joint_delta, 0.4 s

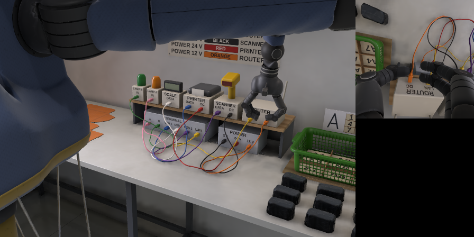R joints 104 67 -114 103 -70 2 33, 733 -516 189, 13 8 -99, -5 100 8, 21, tips 0 -22 158, 15 21 160, -15 21 160. Torso joints 779. Base. Camera -550 -763 662, 85 39 -35, 42 -91 0

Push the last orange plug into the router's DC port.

R504520509550495478529512t500491501i500509500m500508500 B500500500
